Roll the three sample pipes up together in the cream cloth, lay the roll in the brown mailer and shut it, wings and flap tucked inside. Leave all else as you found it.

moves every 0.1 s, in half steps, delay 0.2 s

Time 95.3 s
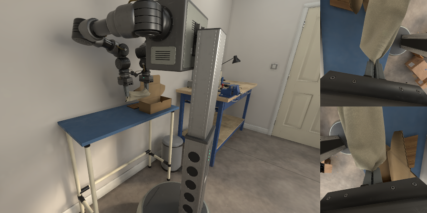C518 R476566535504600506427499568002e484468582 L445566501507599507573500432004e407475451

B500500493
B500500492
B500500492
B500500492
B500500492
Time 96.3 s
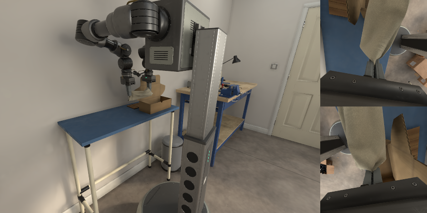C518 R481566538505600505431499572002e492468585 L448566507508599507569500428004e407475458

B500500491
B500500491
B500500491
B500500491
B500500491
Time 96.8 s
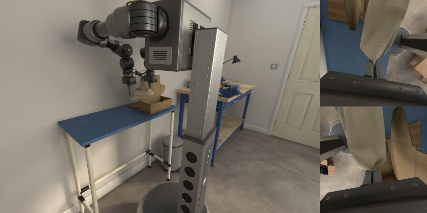C518 R484566540505600505433499574002e496468586 L450566509508599507567500425004e407475463

B500500492
B500500493
B500500493
B500500493
B500500493
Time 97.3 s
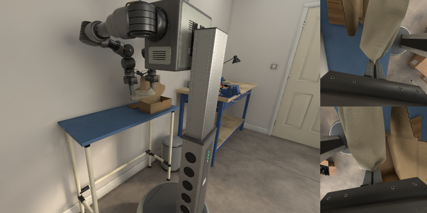C518 R487566541505600505435499576002e500468587 L452566512508599506564500424004e408475466

B500500494
B500500494
B500500495
B500500496
B500500497
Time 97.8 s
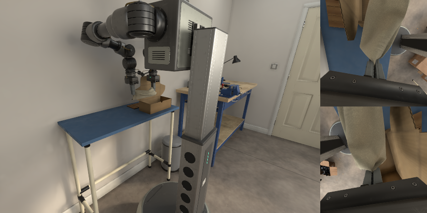C518 R489566542505600505437499578002e504468588 L454566514508599506563500422004e408475469

B500500497
B500500497
hold
hold
hold
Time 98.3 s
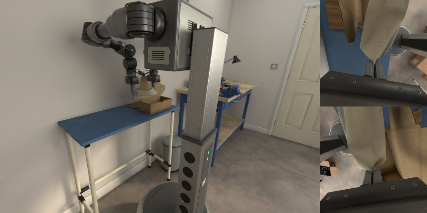C518 R490566543505600505438499579002e506468588 L455566515508599506562500421004e409475471

B500500499
B500500497
B500500495
B500500494
B500500493
B500500493
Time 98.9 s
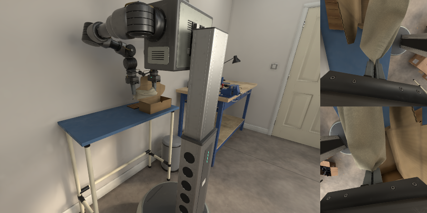C518 R491566543505600505439499579002e507468589 L455566515508599506561500421004e409475472

B500500492
B500500492
B500500491
B500500492
B500500492
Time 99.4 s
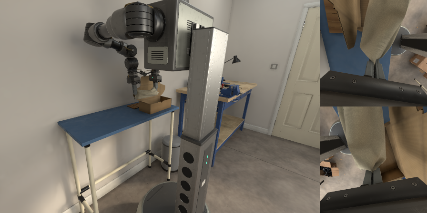C518 R494566544505600505441499581002e511468589 L457566517508599506559500419004e410475476

B500500493
B500500494
B500500496
B500500497
hold
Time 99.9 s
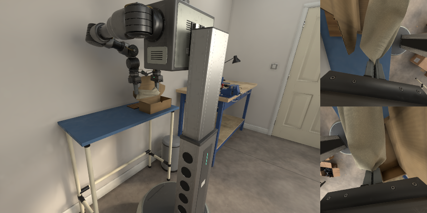C518 R496566545505600504443499582002e514468590 L459566520509599506557500418004e410475479

hold
hold
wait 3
R504498509500498500500 L507500505500498500500
R511500521500494500500 L518500513500494500500
R523500542500490500500 L534500528500490500500
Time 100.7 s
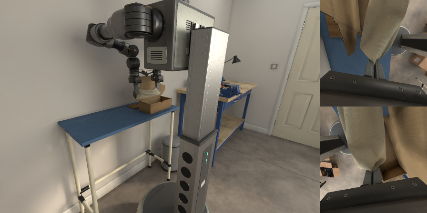C518 R497566545505600504443499582002e515468590 L459566520509599506556500417004e410475480

R534500559500486500500 L547498539502486499500
R539500574500482500500 L560498548503482501500
R541500578500480500500 L565500555501480502500
R541500573500480500500 L562500552500480500500
R537498564500482500500e575492521 L554498545500482500500
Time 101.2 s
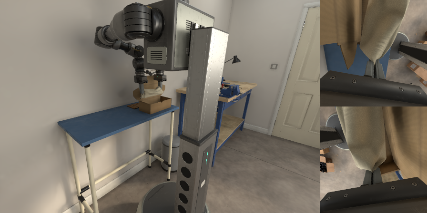C518 R504567559505600505434500575002e529467597 L470567529508599507566500425004e419476487

R524498548502486499500e551488512 L540498531502486499500
R515496530502490499500 L526498521502490499500
R506498513 L511498508
L503498501
hold
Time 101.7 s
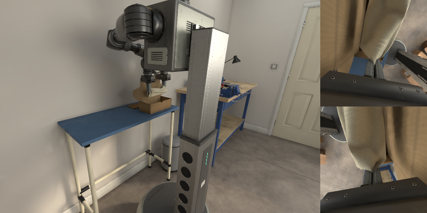C518 R511567572505600505425500566002e546465602 L481567539507599508575500434004e432479495

R500498500
hold
hold
hold
R497506504 L497506504e503496501
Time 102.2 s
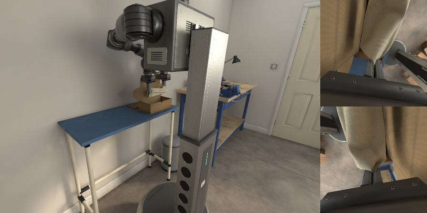C518 R511567573505600505425500566002e546465602 L481567539507599508575500434004e432479496

R495516507 L495516507
R492528511 L493528513
R492540515 L491540513
R493552513 L493552513
R496562506 L495560507
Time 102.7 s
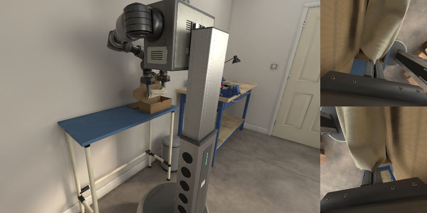C518 R510571574505600505425500566002e546467602 L480571540507599508575500434004e433480496

R498568501 L498566501
R499570498 L500570500
R501570497e492548493 L502572499
R502568499e494546492 L499570498
R500560500e503550492 L499558498
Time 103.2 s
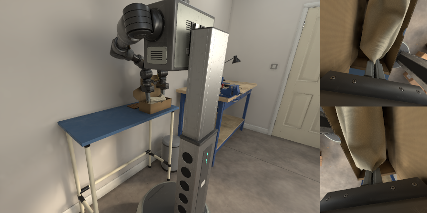C518 R509588576505600505425500566002e544479601 L479588542507599508575500434004e437491496

R500548500e510548493 L500548500e513542491
R500540500 L500540500e513540491
R500534500 L499536498
R499528498 L500528500
R501522497 L500522500
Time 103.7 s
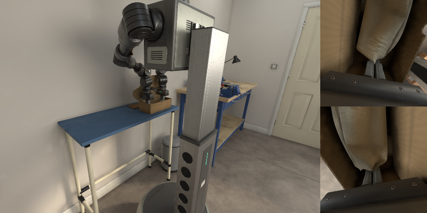C518 R509602576505600505425500566002e544491599 L479602542507599508575500434004e441502494

R500512500 L500512500e504514496
Le501510497
hold
hold
R500502500
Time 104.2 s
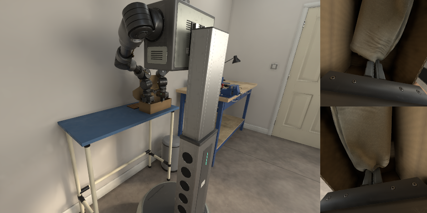C518 R509605576505600506425500566002e543494598 L479606542507599508575500434004e443506493

hold
hold
L498500501
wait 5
R500502500498500501540 L500502500500500500540
R500502500498500501540 L500502500500500500540
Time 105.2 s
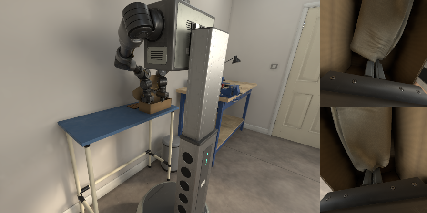C518 R509605576505600506425500566002e543495598 L479606542507599508575500434004e443506493

R502502499500500500540 L500500500500500500540
R502500499500500500534 L500498500500500500536
hold
L499500498
hold
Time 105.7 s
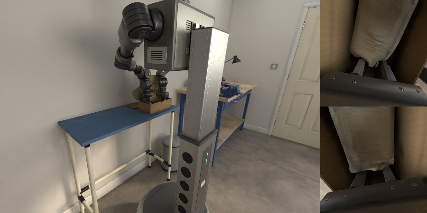C518 R509606576504600505425500566048e544495598 L479606542507599508575500434047e443506493

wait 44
L499498498
R501498502 L499496498
R502496504 L496496497
R502488504 L496490497
R503478501 L496478497
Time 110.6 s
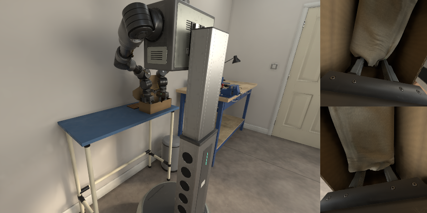C518 R509605576504600505425500566048e544495598 L479605541507599508575500434048e443506493

R503462501 L499462498
R501446502 L499446498
R502432499 L500432496
R504420496 L504420494
R507416492e510444511 L502418486
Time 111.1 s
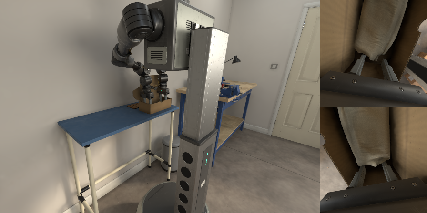C518 R510596577504600505425500566048e547490600 L478596541507599508575500434048e439502493

R507414487498500501500e509438509 L494416474
R505416479495502503500 L479420457501500497500
R502418472492502506500 L462424441503500496500e422438465
R496424470490502507500 L449428429503500496500e415426455
R495426471490500507500 L444428428503500496500e414432445
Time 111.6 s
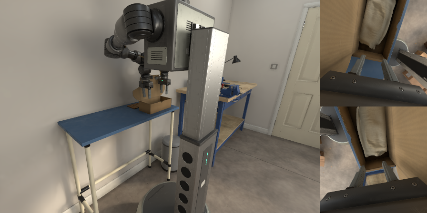C518 R512575573502600503426500567048e550475603 L476575534508599509575500434048e429490491

R496428473490500507500 L441430431503500496500e415446433
R492426475489502510500 L436428436504502496500e421446428
R490428476489502510500 L435426437503502496500e425440421
R487428478490500507500 L433426437502500495500e433424415
R485426479490500507500 L434424439502500495500e439418410
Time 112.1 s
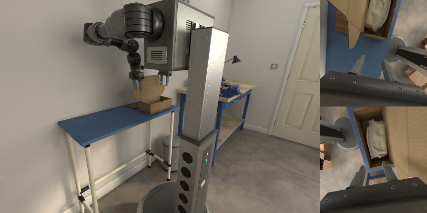C518 R510555566494600494426499568048e558463604 L461557517511598514574501433048e407474477

R483426479490500507500 L435424441504502494500e446428402
R482426482491500509500 L436424440504502496500
R481430485491498509500 L439428441503500496500
R480436487490498507500 L448434450503500496500
R485452492494500505500 L462450463
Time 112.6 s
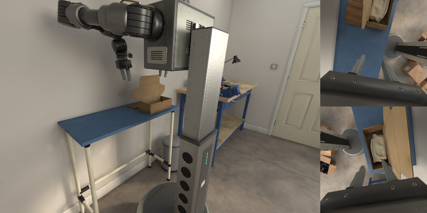C518 R506536561487598486426499568048e564453603 L444537501515597517574501433048e392456452

R491472496496500502500 L479470479
R497488499498500501500 L492488493
hold
L499500503500500500500
L500500500
